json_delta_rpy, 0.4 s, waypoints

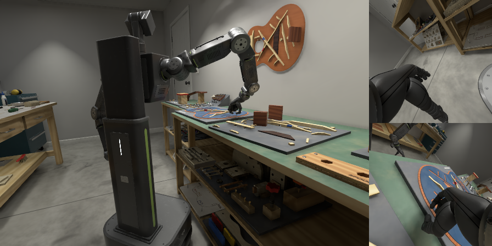R 363 -445 824, 1 0 -100, 36 93 1, 7, tips 15 25 90, 15 54 91, 5 36 62, -8 34 55, -18 33 50. L 128 288 436, 6 5 -100, -98 -21 -7, 81, tips 13 10 103, 18 -89 104, 3 -90 105, -11 -90 102, -24 -88 86. Base. Camera -798 -629 1035, 89 41 -22, 41 -91 -5

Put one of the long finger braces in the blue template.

{"right": {"position": {"x": -58.5, "y": -63.7, "z": -13.8}, "rotation": {"roll": -0.5, "pitch": 0.3, "yaw": 2.2}, "thumb": {"thumb_x": 0.0, "thumb_y": 0.1, "thumb_z": 0.0}, "index": {"index_x": 0.0, "index_y": -0.2, "index_z": -0.1}, "middle": {"middle_x": 0.0, "middle_y": 0.0, "middle_z": 0.1}, "ring": {"ring_x": 0.0, "ring_y": 0.0, "ring_z": -0.7}, "little": {"little_x": 0.2, "little_y": 0.0, "little_z": 0.1}}, "left": {"position": {"x": 0.0, "y": 0.1, "z": 0.0}}}
